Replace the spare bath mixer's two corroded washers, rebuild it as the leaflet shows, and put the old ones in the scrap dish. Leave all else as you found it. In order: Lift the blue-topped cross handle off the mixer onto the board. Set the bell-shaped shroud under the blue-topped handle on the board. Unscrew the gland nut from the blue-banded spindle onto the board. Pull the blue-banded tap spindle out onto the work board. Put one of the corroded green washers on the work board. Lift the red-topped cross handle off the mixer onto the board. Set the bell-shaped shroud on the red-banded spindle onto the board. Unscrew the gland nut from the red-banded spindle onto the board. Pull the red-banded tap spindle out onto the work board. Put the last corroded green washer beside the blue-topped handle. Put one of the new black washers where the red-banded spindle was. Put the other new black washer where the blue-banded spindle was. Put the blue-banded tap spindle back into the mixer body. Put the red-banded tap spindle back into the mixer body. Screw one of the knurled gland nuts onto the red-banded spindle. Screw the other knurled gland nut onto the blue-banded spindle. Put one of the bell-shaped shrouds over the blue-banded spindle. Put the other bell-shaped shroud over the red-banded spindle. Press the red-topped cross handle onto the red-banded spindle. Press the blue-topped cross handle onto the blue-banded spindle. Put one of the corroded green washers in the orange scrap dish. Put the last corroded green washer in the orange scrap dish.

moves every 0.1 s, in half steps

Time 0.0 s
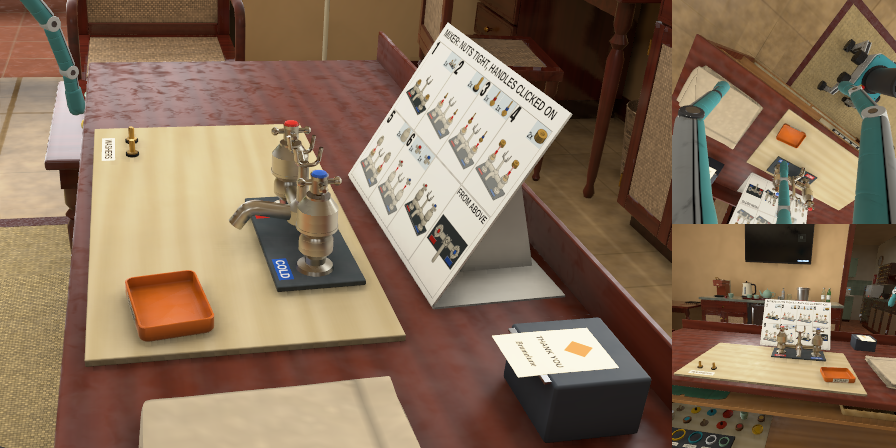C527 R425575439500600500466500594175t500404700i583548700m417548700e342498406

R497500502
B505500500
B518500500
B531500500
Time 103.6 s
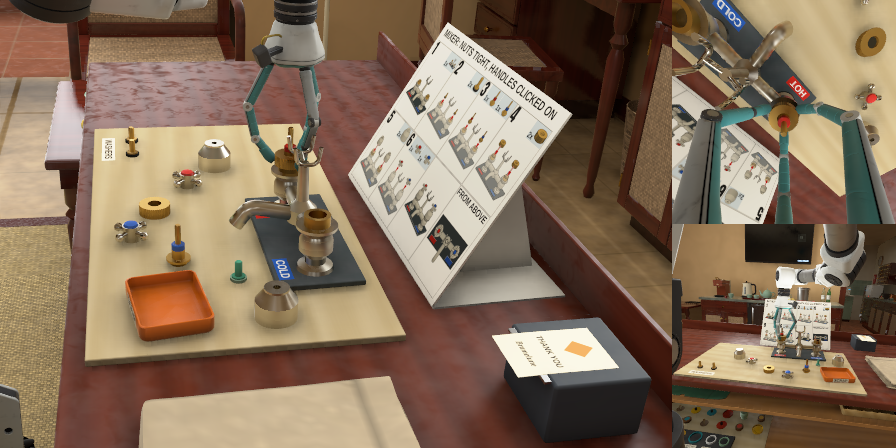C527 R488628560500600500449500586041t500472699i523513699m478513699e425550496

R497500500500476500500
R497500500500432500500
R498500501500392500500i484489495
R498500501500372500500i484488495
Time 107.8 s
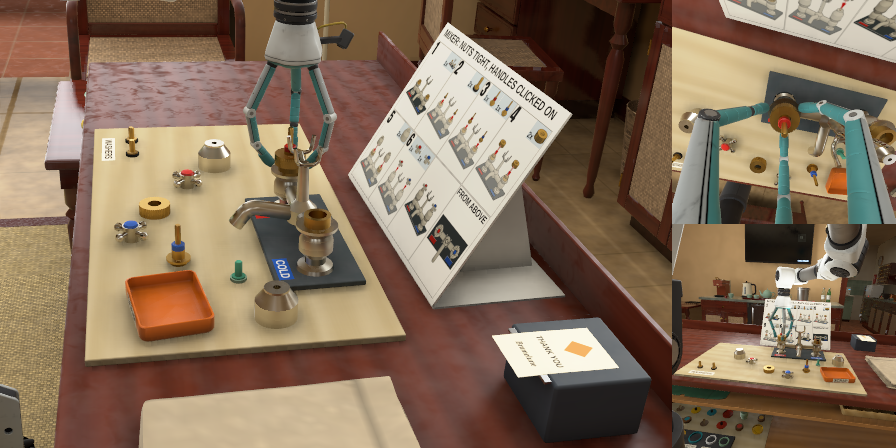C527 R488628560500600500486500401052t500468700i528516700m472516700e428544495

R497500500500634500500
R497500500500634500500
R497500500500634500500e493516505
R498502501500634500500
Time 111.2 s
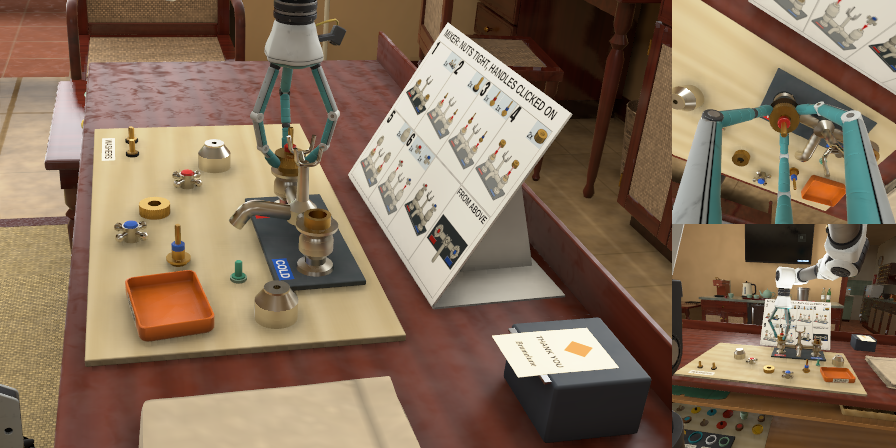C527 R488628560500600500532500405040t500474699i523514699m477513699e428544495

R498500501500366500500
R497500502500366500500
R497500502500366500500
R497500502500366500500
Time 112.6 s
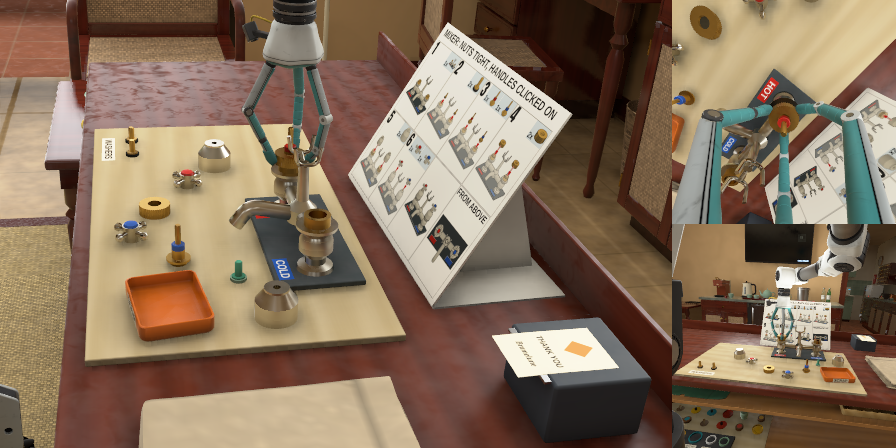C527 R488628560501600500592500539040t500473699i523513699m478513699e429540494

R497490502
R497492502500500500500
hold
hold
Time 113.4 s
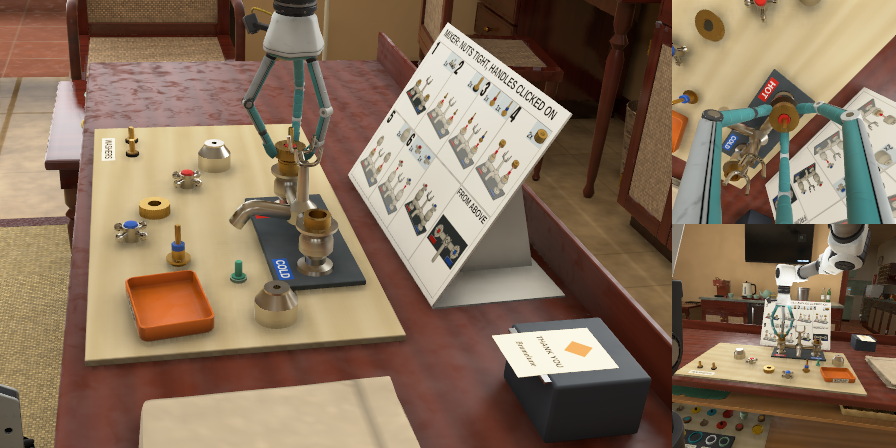C527 R488625560500600500592500539040t500473699i524513699m479513699e429539493

R498454501m516488494
R497440502
R493434505500502500500
R483438517500516500500
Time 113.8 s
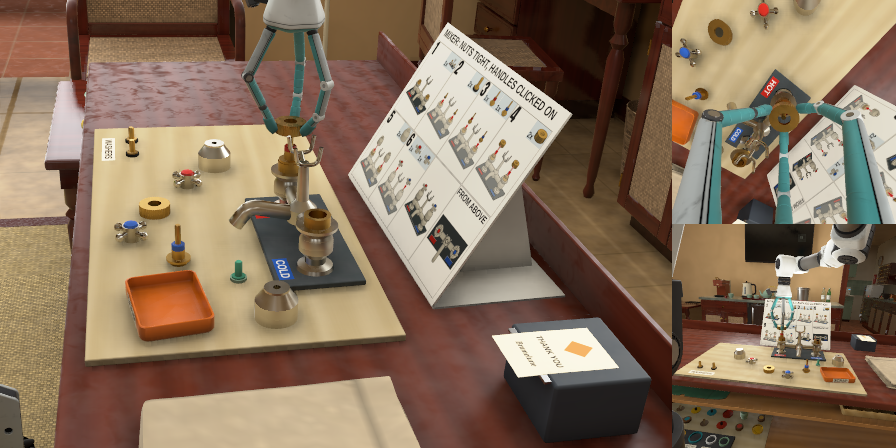C527 R488614561501600500593499538040t500473699i525513699m478512699e430535492

R468454537500532500500e504492512
R449490563498542501500
R439524580498544501500m516492495
R437560581500544500500i482489494
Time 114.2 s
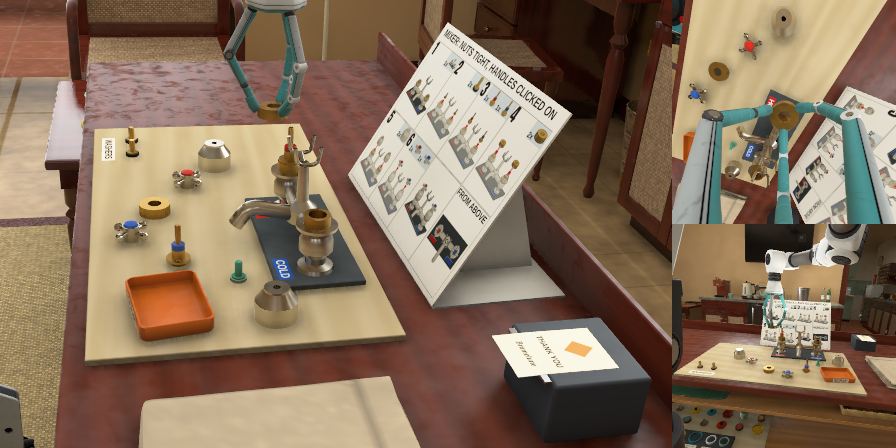C527 R479613572500600499599500514039t500474699i525512699m479512699e431535496

R443582572500546500500
R453602555500546500500
R464612543502546499500
R475614527502546499500
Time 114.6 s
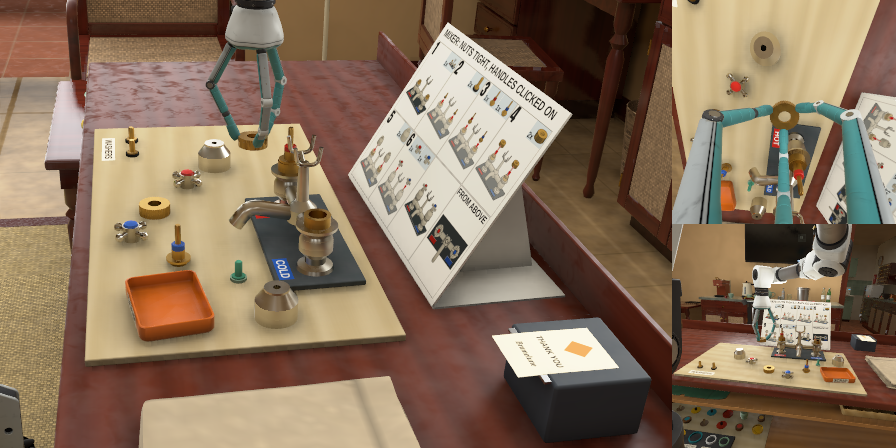C527 R471632581500600500599500485039t500474699i525512699m479512699e428544504

R484606519502546499500i481490494
R490588510502544499500
R495568503500542500500
R497546502500528500500
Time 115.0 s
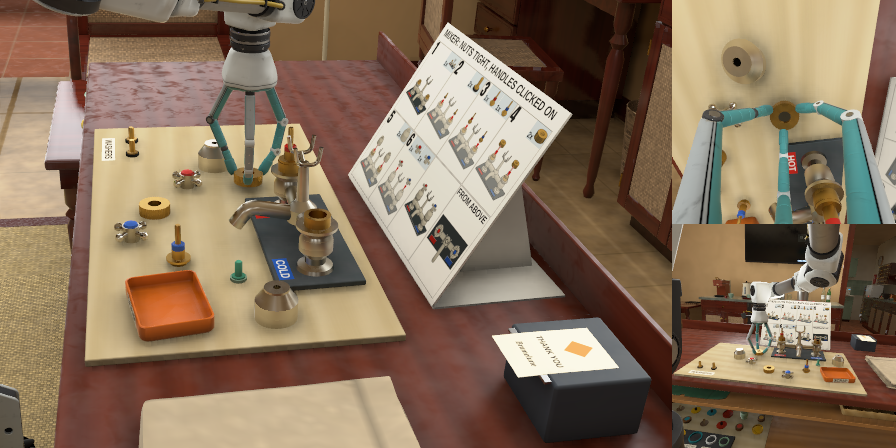C527 R470647583499600500591500459039t500474699i525512699m478512699e425552509

R498530501500514497500t500509498i485492496m513494496
R498516501500504497500t500503499i495497499m504498499
Rt500499500i501500501m501500500
Rt500499500i502501501m500501500
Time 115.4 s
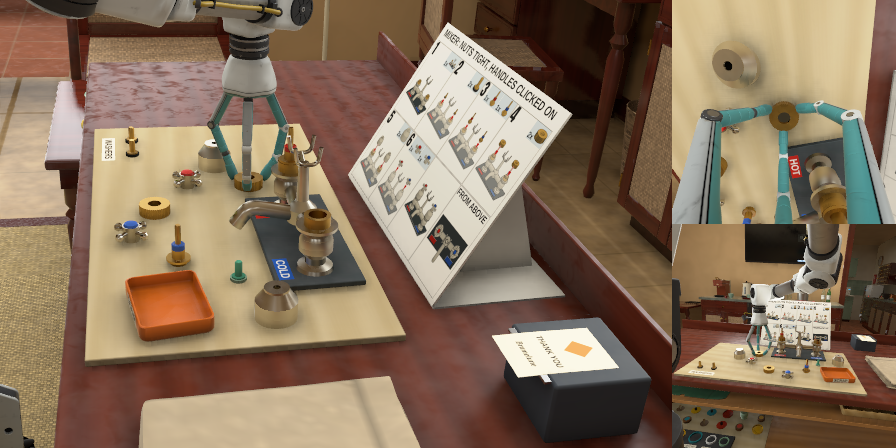C527 R470649583501600500590500456043t500472699i525513700m477512699e424553510

Rt500499500i502501500m499501500
Rt500499500i502501500m498501500
Rt500496500i505503500m495503500
Rt500495500i505503500
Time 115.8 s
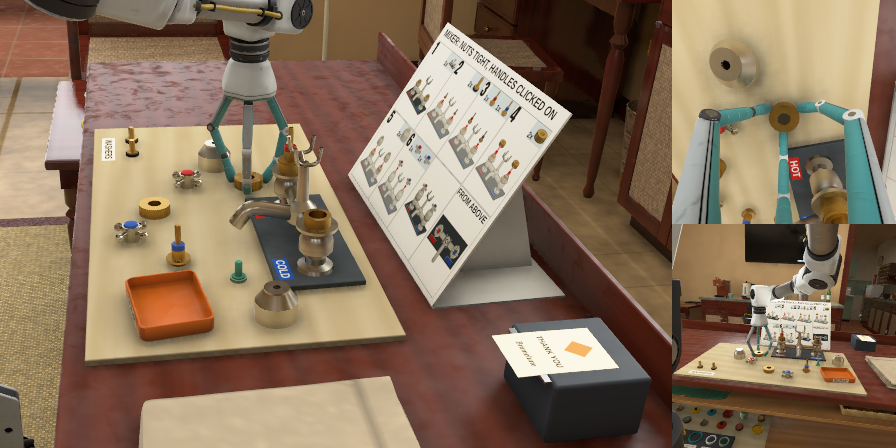C527 R470649583500600500590500456049t500469699i527515699m474514699e424553510

Ri505504500
Rm499502500
Ri502503501m499501501
Ri500501501
Rt500504499i495498499m505497499
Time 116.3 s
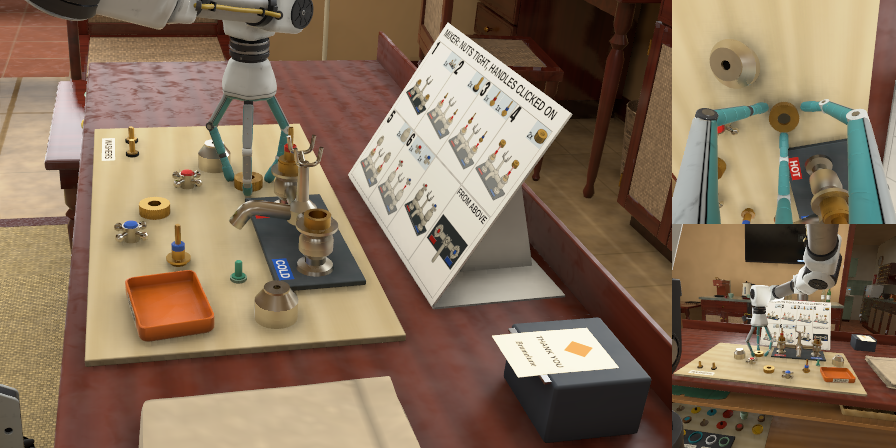C527 R470649583500600500590500456055t500466699i531518700m472516700e424553510

Rt500509498i488493497m512493497
Rt500500501i498499500m499501500
hold
R496496501t500495502i505503502m492505502
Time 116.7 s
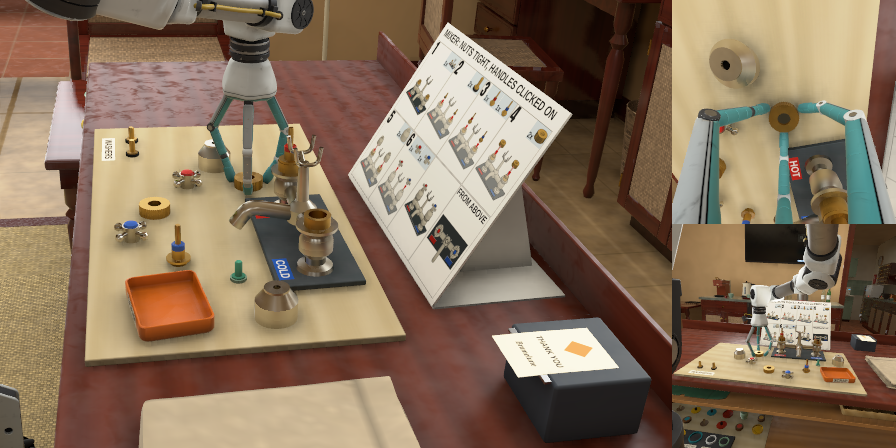C527 R470649583500600500590500456051t500468700i527516699m472516699e424553510

R496482501t500496501i503501501m497502501
R498462501500502500500t500503500i498498500m503498500
R502428499500512500500t500510500i492495500m509495500
R501402494500522500500t500513500i489494500m511494500
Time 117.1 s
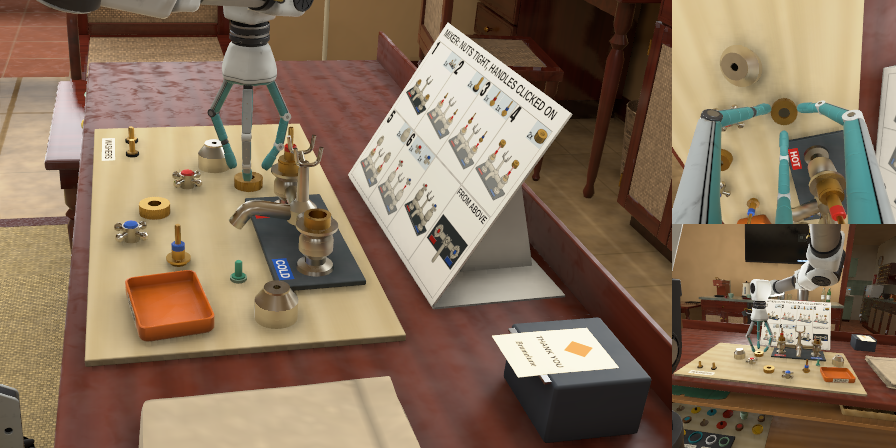C527 R470641583500600500588500452042t500473700i524514700m476514700e426551508

R508386487500528500500t500504499i495498499m504497499
R514382478500530500500t500509497i489494497m511494497e517456468
R525386463498532501500t500502499i498499499m502499499
R536396450498532501500t500508499i493496499m507496499
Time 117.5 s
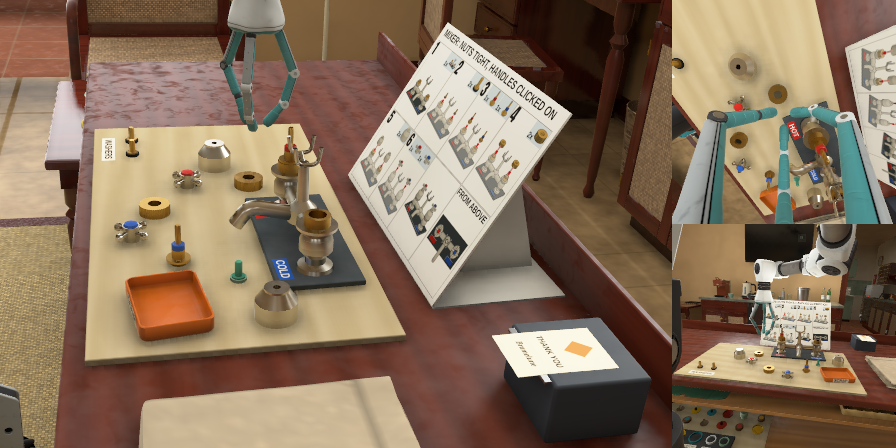C527 R474620578501600500577500437024t500481698i516509698m484509698e429543501

R547414435498532501500t500498502i503501502m497501502
R555438425500530500500t500502500i496498500m504498500
R553470423500530500500t500497501i503502501m497502501
R549496434500530500500t500498500
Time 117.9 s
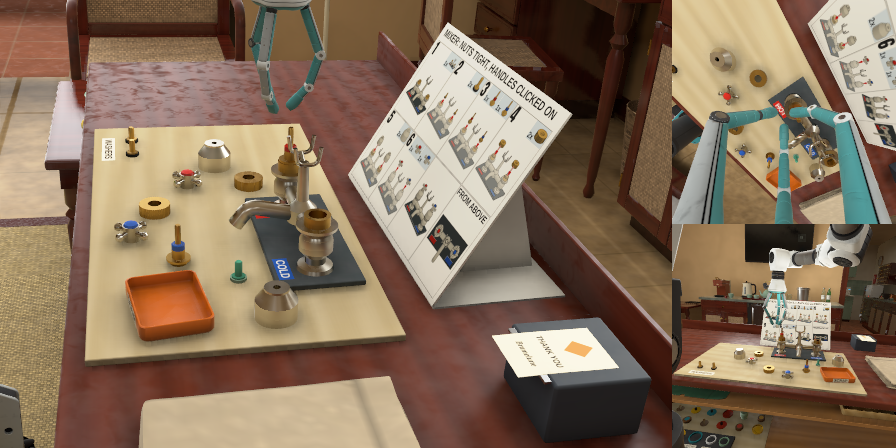C527 R483610567500600500566500425022t500482699i514508699m486508699e430536494

R534516454500532500500
R517524476500530500500
R506518491500520500500
R500508497499510498500
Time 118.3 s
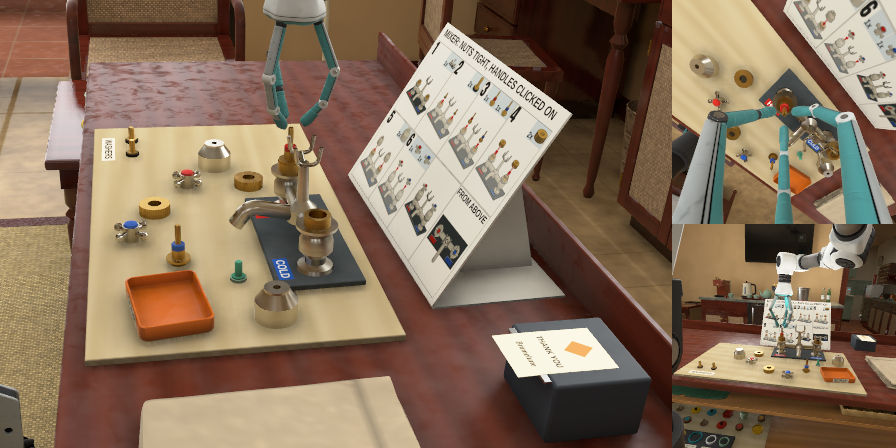C527 R488613560500600501551501414028t500479699i517510699m483510699e430537492

hold
hold
hold
R497522502
R497542502
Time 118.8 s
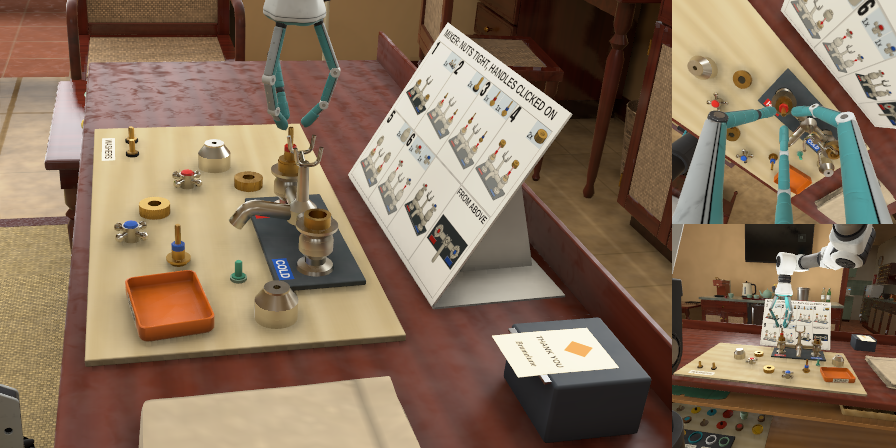C527 R488614560501600500550500413028t500479699i517510699m483510699e429537492

R496560501
R497560500
R497550500500500500500
R497534502
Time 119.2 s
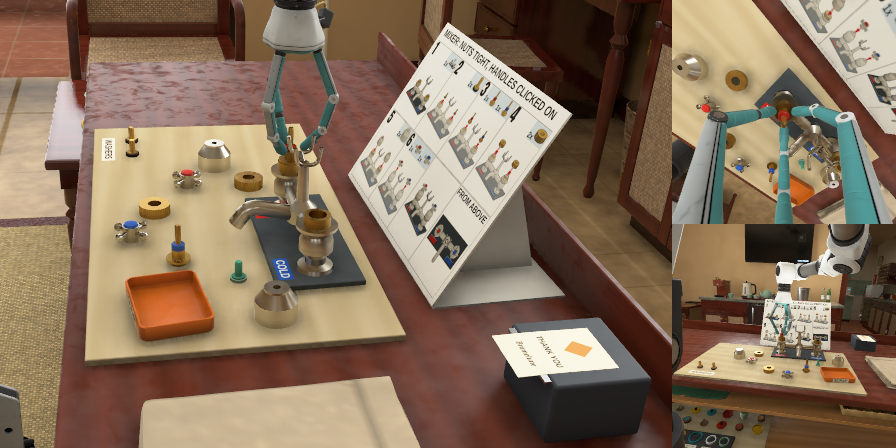C527 R488624560500600500550500413028t500479699i517510699m483510699e428542493

R497518502
hold
R497502500
Rt500502500i498499500m502499500
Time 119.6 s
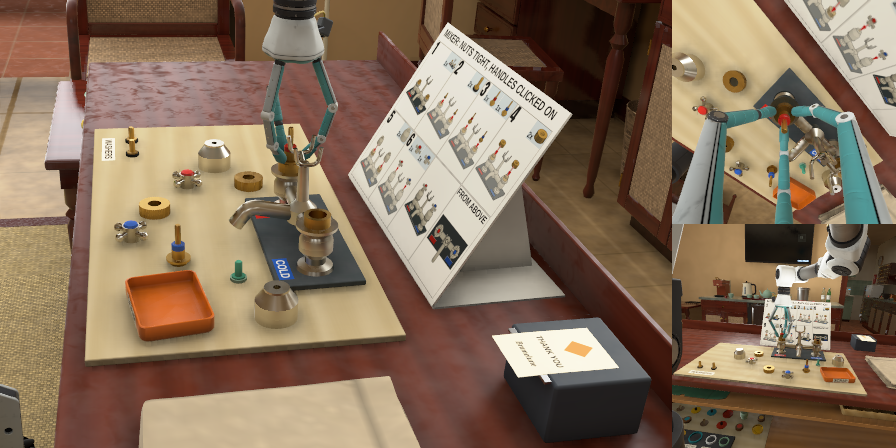C527 R488627560500600500550500413028t500479699i517510699m483510699e428543494

Rt500504500i496498500m504498500
Rt500504500
Rt500504500i496498500m504498500
Rt500504500i500499500m504498500
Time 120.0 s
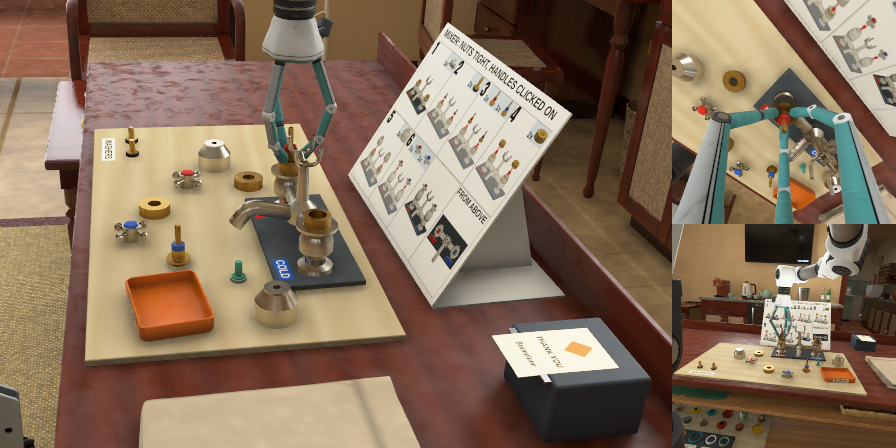C527 R488627560500600500550500413020t500484699i514509700m486508699e428543494

Rt500504500m499500500
Rt500501500i498499500m501499500
Rt500504498i493496497m506496497
Rt500506497i490494496m510494496
Rt500505498i491495497m508495497
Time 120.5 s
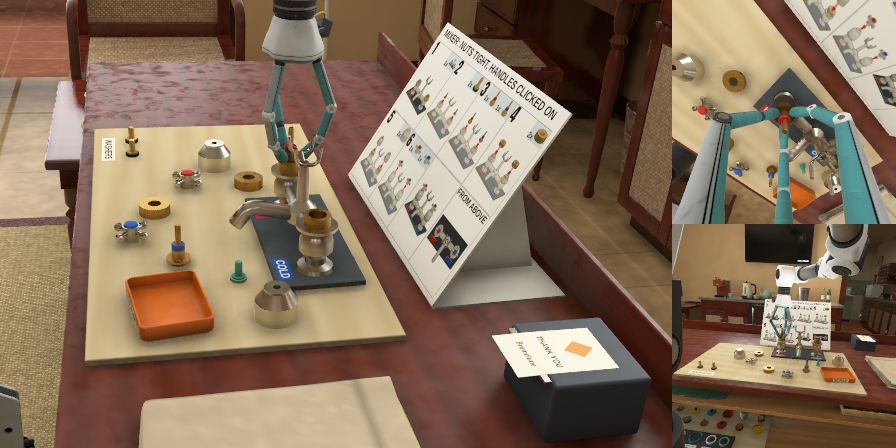C527 R488627560500600500550500413019t500485699i515508700m486508699e428543494

hold
hold
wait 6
Rt500504499i492496498m507496498
Rt500500499i497498499m503499499
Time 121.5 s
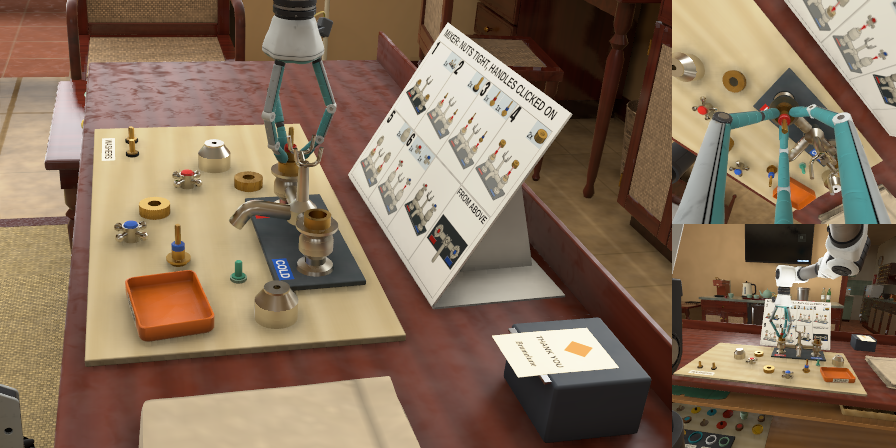C527 R488627560500600500550500413018t500486699i514508700m486508699e428543494

Rt500496501i501501500m498501500
Rt500494501i503502500m496503500
Rt500495501i504503500
Ri503502500
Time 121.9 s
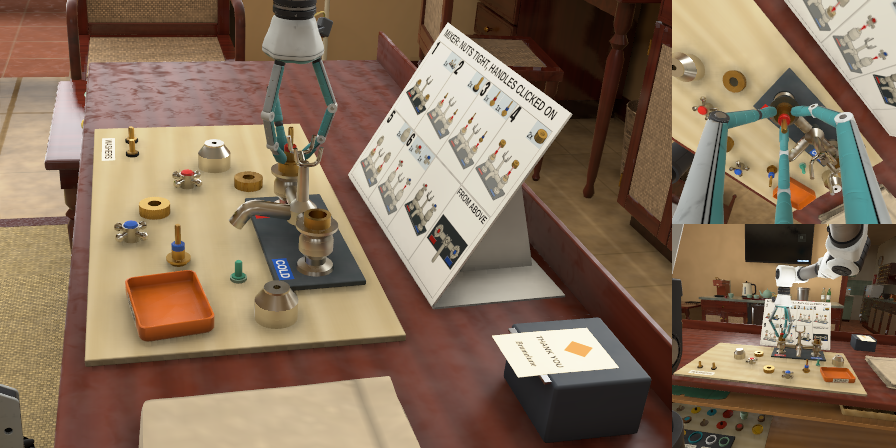C527 R488627560500600500550500413028t500480700i518510700m483510700e428543494

Ri501501500
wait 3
R498484501
R498466501
R498446501
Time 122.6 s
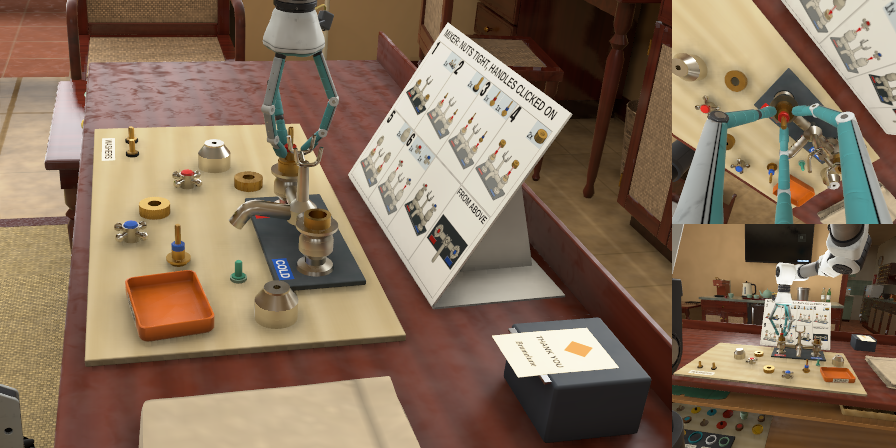C527 R488623560500600500550500413029t500480700i518511700m482511700e428542493

R496438501
R496446501
R497460502
R497480500
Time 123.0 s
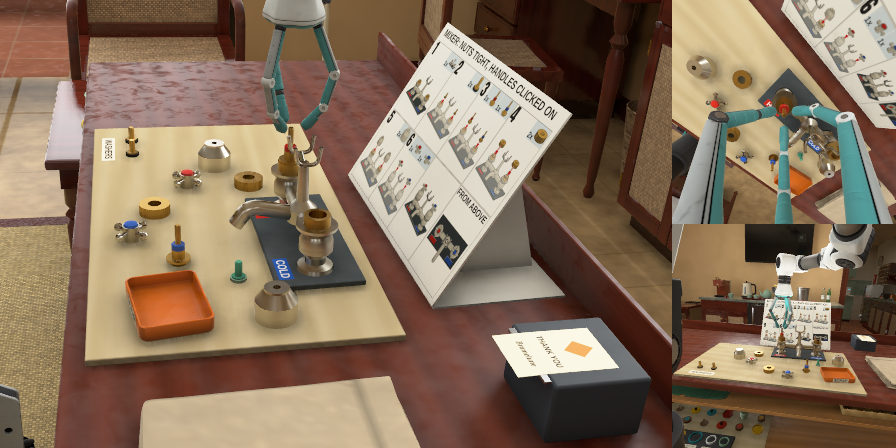C527 R488614560500600500550500413029t500480700i518511700m482511700e429537492

hold
R498498501
hold
hold
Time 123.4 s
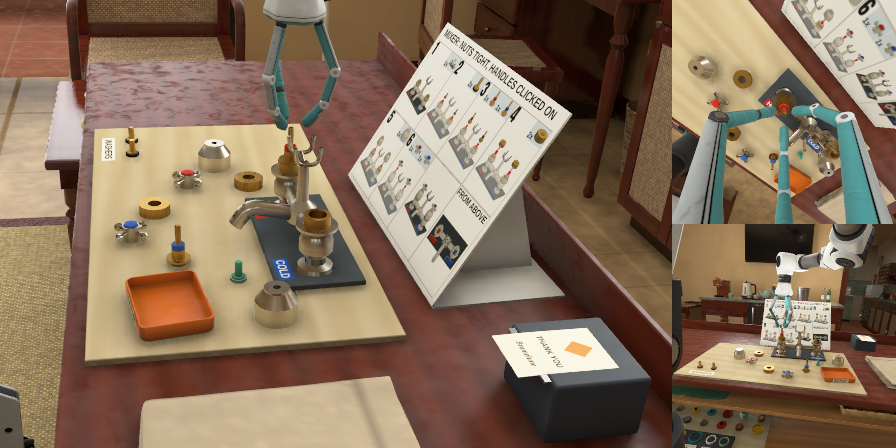C527 R488613560500600500550500413029t500480700i518511700m482511700e430537492

R498522501
R497542500
R497560500
R497560502
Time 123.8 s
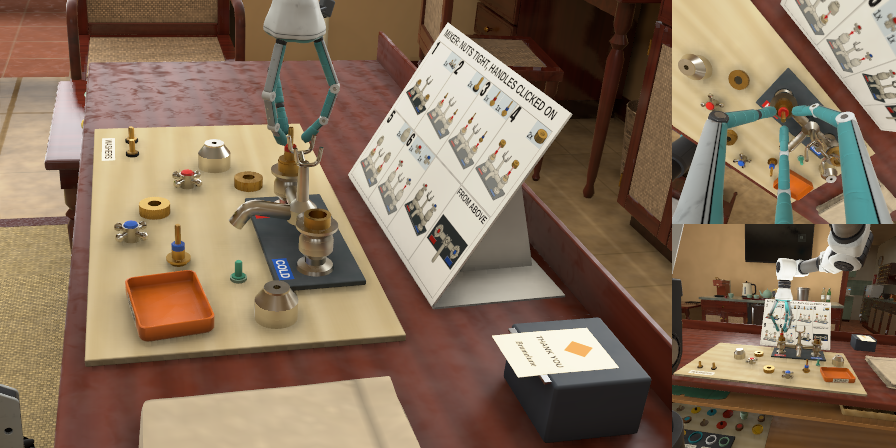C527 R488621560500600500550500413029t500480700i518511700m482511700e429539493

R497550502
R497534502
R496518501
R497508500
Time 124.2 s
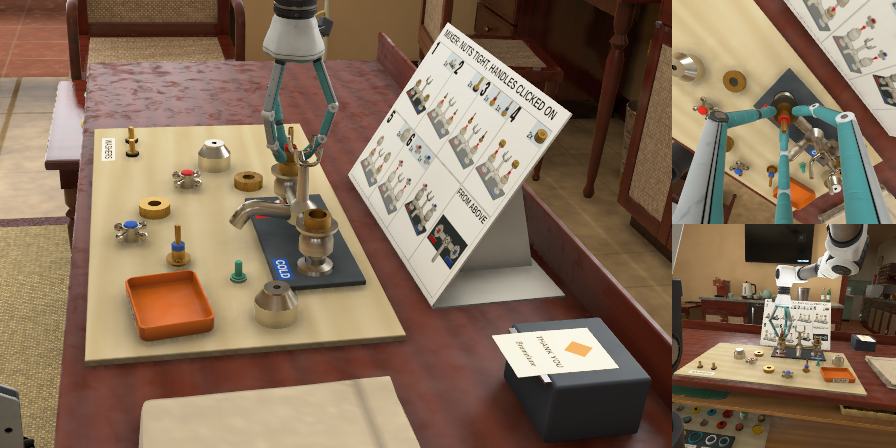C527 R488626560500600500550500413029t500480700i518511700m482511700e428542494

hold
R498500501t500503500i497498500m502498500
Rt500505500i495497500m504497500
Rt500505500m504497500
Rt500505500i495497500m505498500
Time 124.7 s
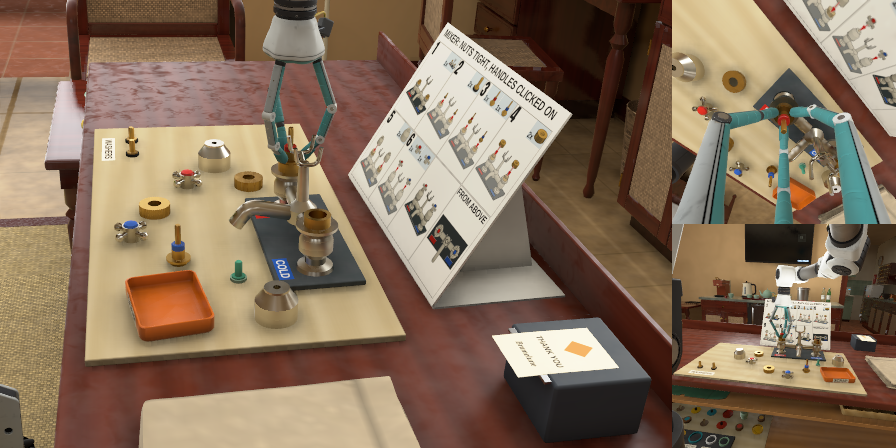C527 R488627560500600500550500413020t500484700i514508700m485508700e428542494

Rt500505500i495497500m505498500
Rt500502499i498498499m502499499
Rt500506498i492495497m508496497
Rt500509496i488493495m512493495
hold
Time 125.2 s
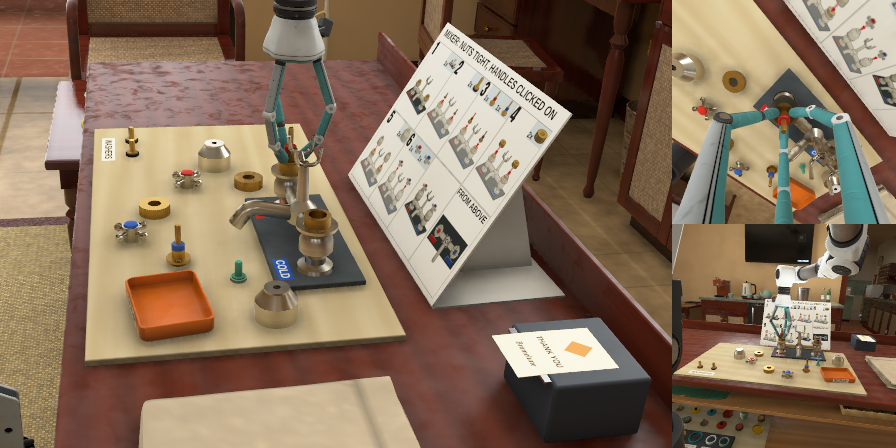C527 R488626560500600500550500413019t500485700i514508700m486508700e428542494

hold
R497492500
R497484500
R497470502
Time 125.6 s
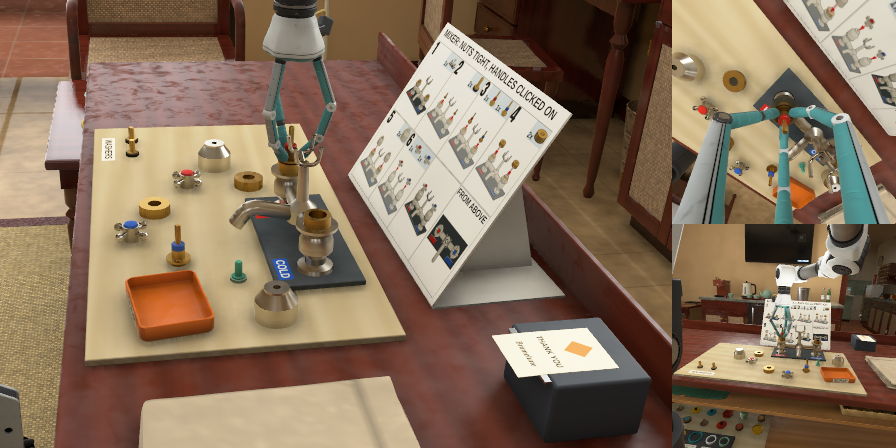C527 R488625560500600500550500413019t500485699i514508700m486508700e428542494

R492462503
R478464503
R458476503
R429504504
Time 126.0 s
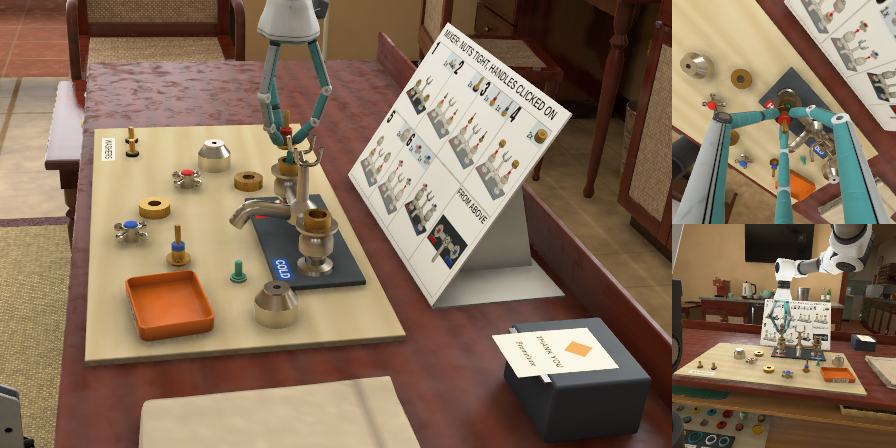C527 R485619560500600500550500413019t500485699i514508700m486508700e429540490

R409534503e480534458
R400566504
R407582504
R426592503
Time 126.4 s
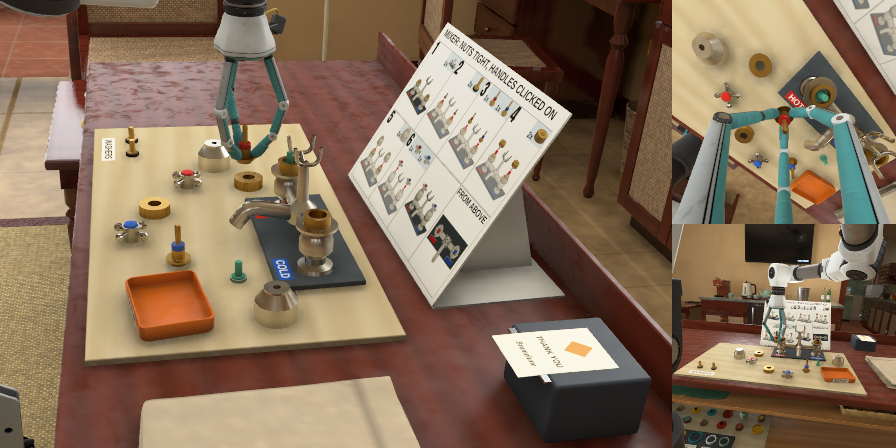C527 R469629561501600500550500413019t500485699i514508700m486508700e425547483

R445592502
R467580501
R482564503
R492544503
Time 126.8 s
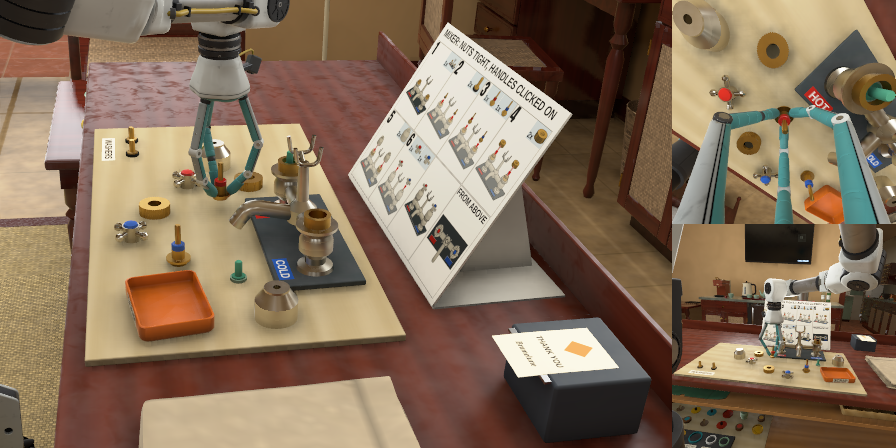C527 R462643561500600500550500413019t500485699i514508700m486508700e422553483

R496530501
Rt500505498i492495496m508495496
Rt500499499i499499498m502499498
R498502501t500495500i504502499m497502499
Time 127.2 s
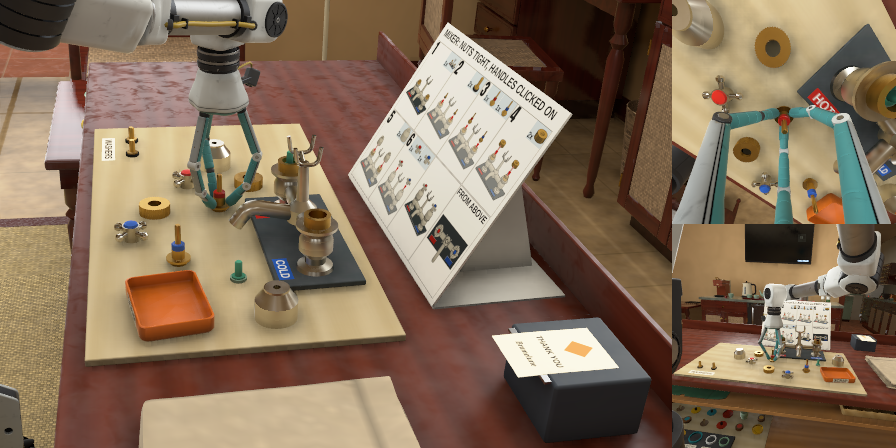C527 R461647561500600500550500413019t500485699i514508699m486508699e421555484

Rt500495501m496502500
Rt500495501i504503501m496503501
Rt500498501m498501501
Ri501500500
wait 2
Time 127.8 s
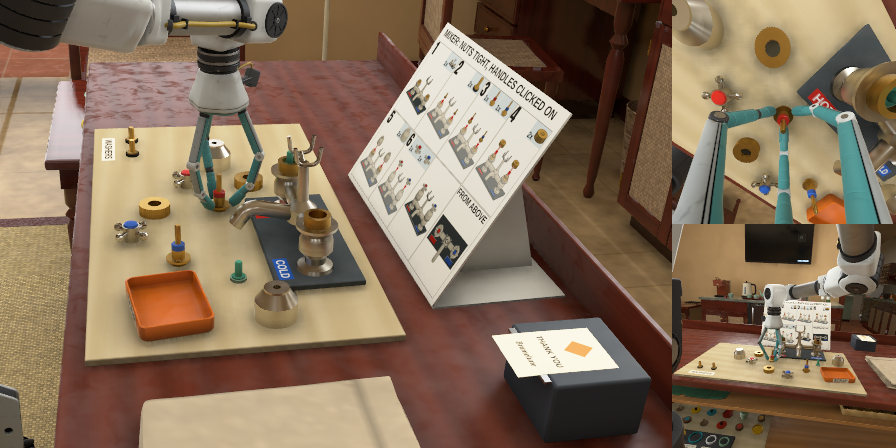C527 R461647561500600500550500413029t500479700i518510699m482510700e421555484

R498482501t500501499
R498460501
R498436501
R500422500t500503500i498499500m503498500
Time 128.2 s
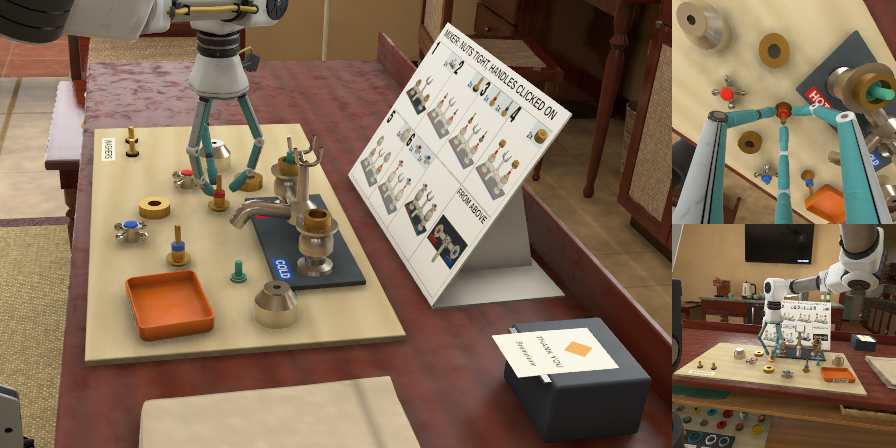C527 R461640561500600500550500413028t500480699i518510699m482510700e422552482

R522412499t500502500i497499500m504498499
R546412499t500506498i492496497m509495497
R576420500t500499500i500501500m501500500
R595432499t500503499i496498499m504498499
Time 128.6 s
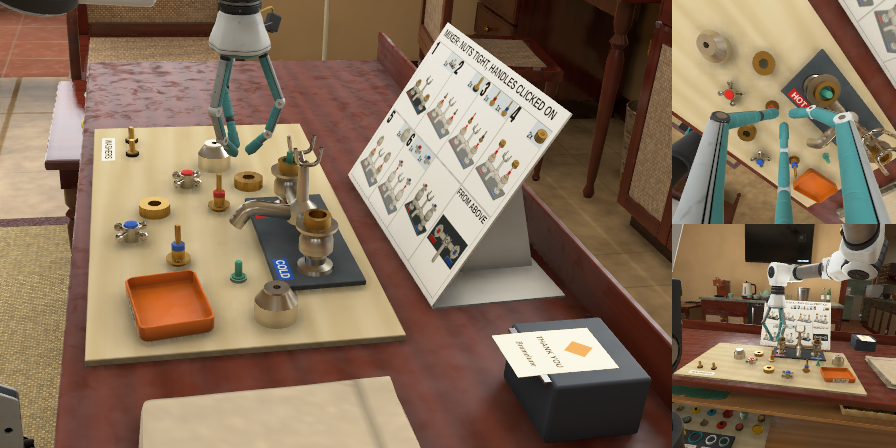C527 R471625561500600500550500413019t500483698i514508698m488507698e425545483

R599450498t500498502i502501502m497502502
R591468497t500501500i498498500m503498500
R564492497t500499501i502501501m497501501
R538508498
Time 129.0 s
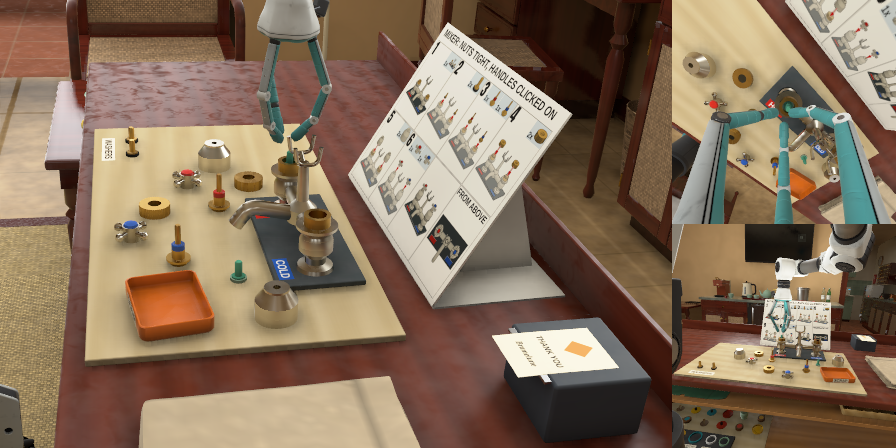C527 R486620560499600500550500413018t500484699i513508699m487507699e429540491

R514512500
Rm499501500
hold
hold
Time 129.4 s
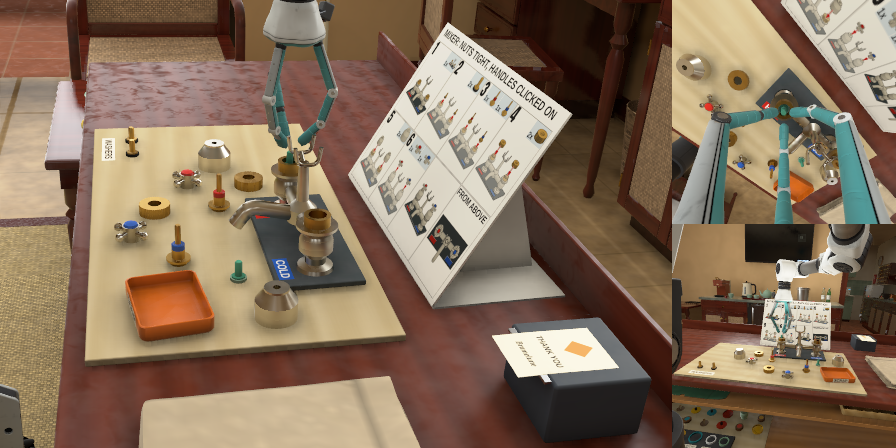C527 R488621560500600500550500413021t500483699i514508699m486508699e429540493

hold
R498518501
R498534501
R498540501
R498532501
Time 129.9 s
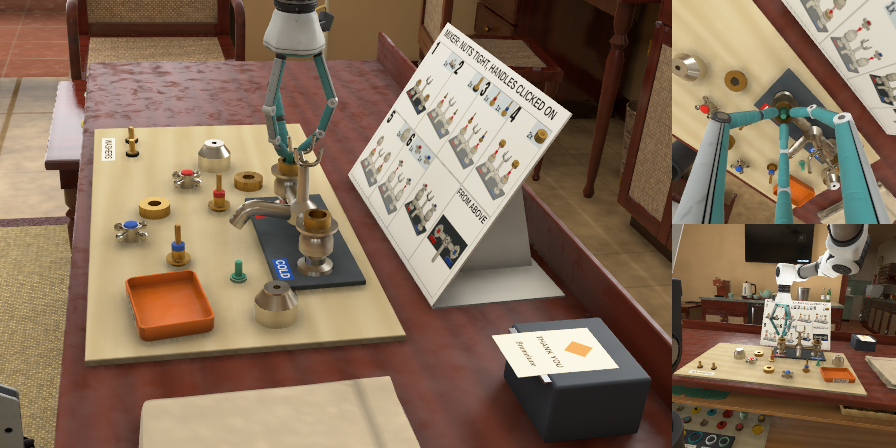C527 R488625560500600500550500413021t500483699i514508699m485508699e428542494

hold
hold
R496502501
Rt500505500i496498500m504498500
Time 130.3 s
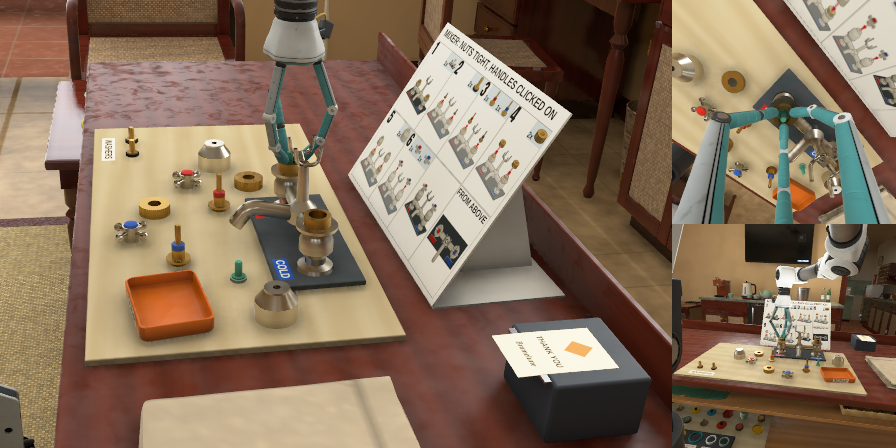C527 R488627560500600500550500413021t500483699i514509699m486508699e428543494

hold
Rt500505500
Rt500499499i496498500m504498500
R499502498i496498500m504498500
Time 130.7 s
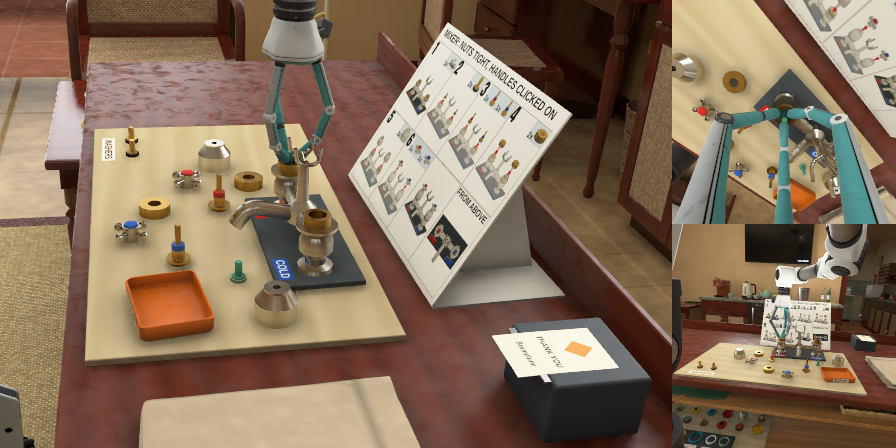C527 R488627560500600500550500413013t500486700i510506699m490506699e428543494

Ri496498500m504498500
Rt500499500i500499500m504497500
Rt500503499i496497498m504498498
Rt500505498i494496497m505497497
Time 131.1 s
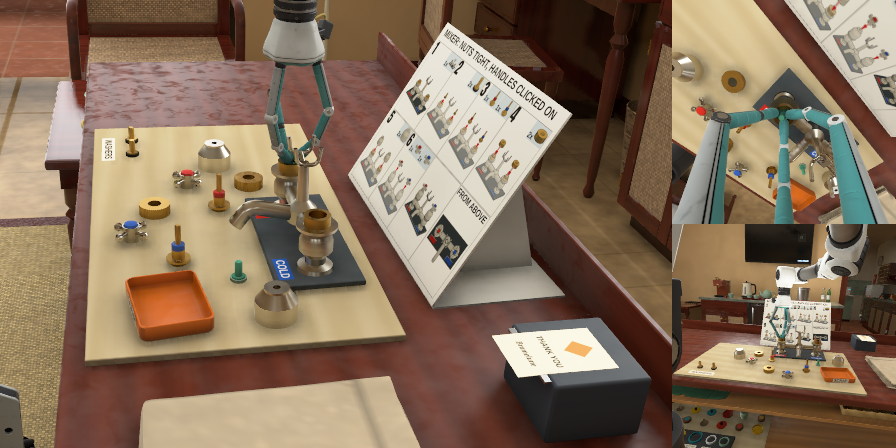C527 R488627560500600500550500413009t500484699i508504699m494504699e428543494

Rt500506499
Rm503498499
hold
hold
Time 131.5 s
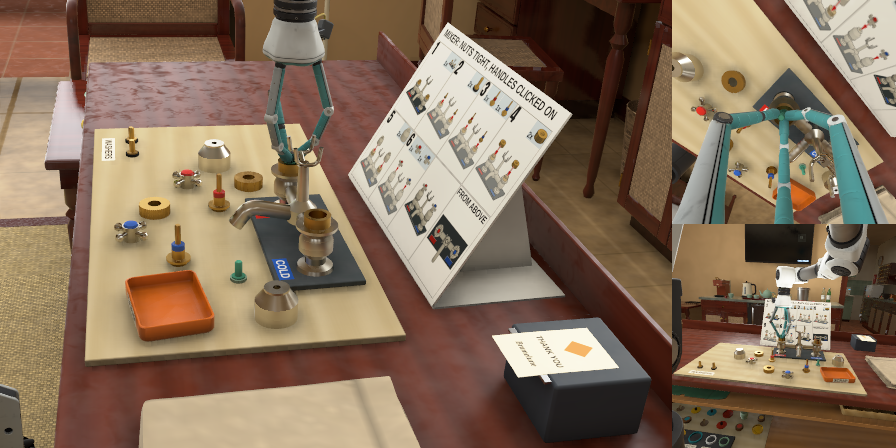C527 R488627560500600500550500413006t500486699i506504698m494504698e428543494

Rm504497499
hold
hold
R498492501
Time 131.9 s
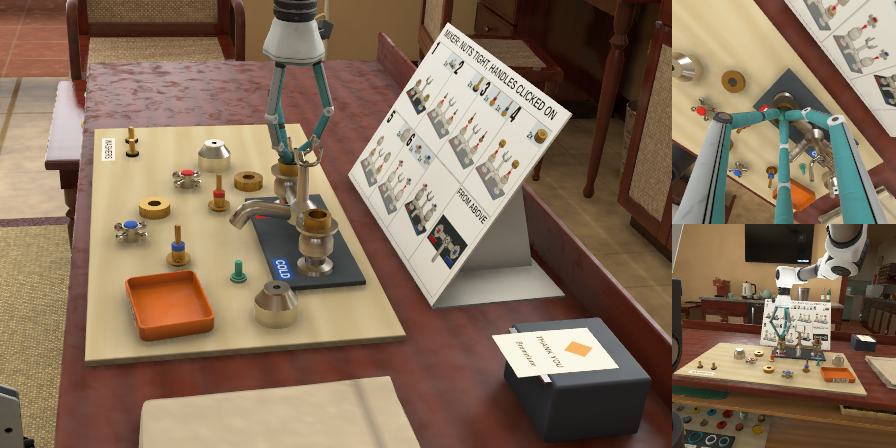C527 R488627560500600500550500413006t500486699i506504698m494504699e428543494

R498484501
R498476501i496496498
R494474499
R479474491
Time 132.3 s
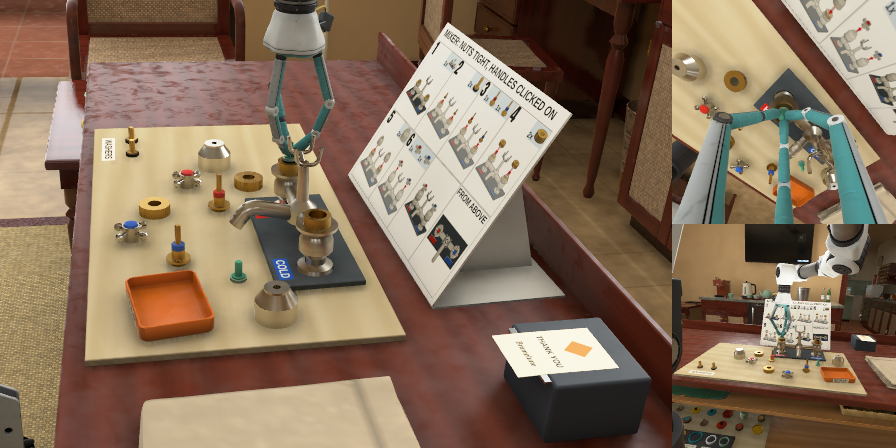C527 R488624560500600500550500413006t500486699i506504698m495503699e428541493

R457478481
R430494466
R409514454
R399532447
